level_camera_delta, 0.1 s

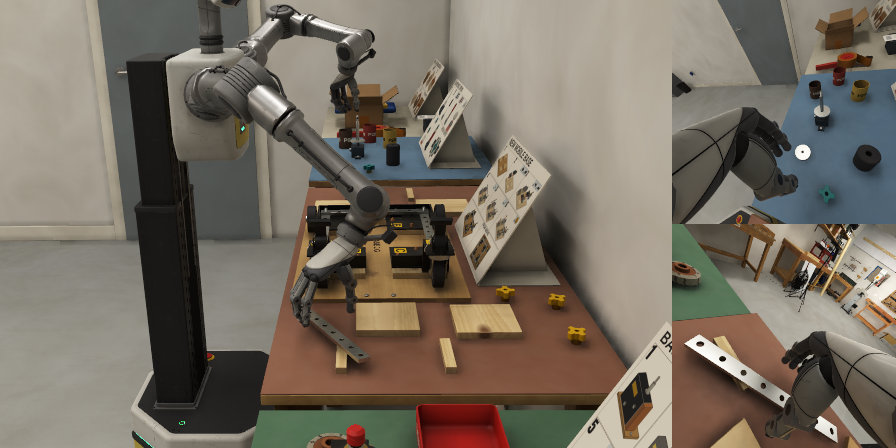R -27 634 1298, 2 100 -5, -90 0 -43, 87, tips 10 0 134, 24 104 136, 7 103 135, -11 100 131. L 46 434 2498, 28 96 4, 60 -14 -79, 36, tips 14 -24 134, 25 -77 135, 6 -77 135, -11 -77 131. Base. Camera 1508, -1 33 95, 100 2 0

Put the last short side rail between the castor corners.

R498501504497499499483t502510500i500490500m500489500r500489500 L500500500500500500499t500501500m500501500r500500500 B500500500
